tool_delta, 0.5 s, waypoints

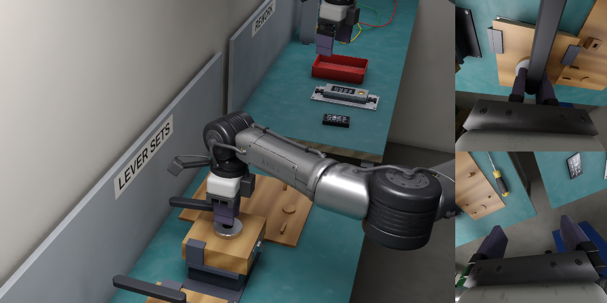R 269 547 1375, 0 100 0, 55 0 84, 94. L 18 719 929, -1 100 0, 32 0 95, 20. Camera 861, 1 53 85, 100 -3 0

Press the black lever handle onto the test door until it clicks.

R499500501 L498499501500499500509
